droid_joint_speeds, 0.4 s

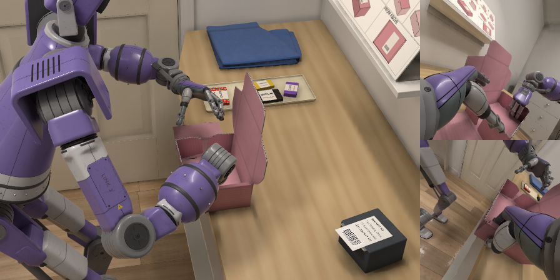R joints 44 37 -35 110 63 -82 -50, 380 -118 772, 0 -14 -99, -2 99 -14, 4, tips 16 37 123, 22 56 124, 4 56 123, -12 55 121. L joints 21 47 -15 101 133 -47 -37, 405 133 876, -15 -91 -38, -89 29 -34, 96, tips 15 11 123, 21 -104 125, 4 -104 125, -13 -105 122. Torso joints 425. Base. Camera 143 -1427 2023, 15 78 -61, 98 -18 0

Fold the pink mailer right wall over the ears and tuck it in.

[0.00, 0.00, 0.00, 0.00, 0.00, 0.00, 0.00, 1.00, -0.003, -0.001, 0.003, 0.000, 0.000, 0.000, 0.000, 0.000, 0.000, 0.000, 0.000, 0.000, -0.09, -0.21, -0.05, 0.02, 0.10, 0.29, 0.26, 0.00, 0.000, 0.000, 0.000, 0.000, 0.000, 0.000, 0.000, 0.000, 0.000, 0.000, 0.000, 0.000, 0.000, 0.000, 0.000, 0.000]
